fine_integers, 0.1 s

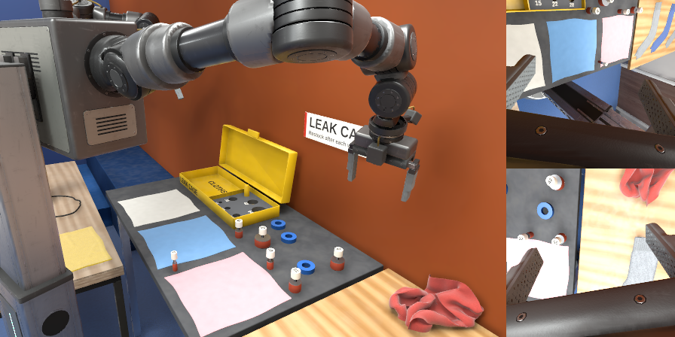R 373 -645 1137, 24 10 -96, -2 -99 -11, 110. L 535 176 1257, -16 -63 -76, -47 -63 62, 110. Base. Camera -350 -877 1427, 74 59 -34, 63 -78 1
37257,-64513,113729,-30132,545,-3726,11000,53500,17594,125666,23474,-6636,199,10997,0,0,0

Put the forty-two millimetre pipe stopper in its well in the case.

38784,-61693,105791,-30042,-689,-4027,11000,53541,17665,125622,23473,-6633,195,10997,5,-1,-1
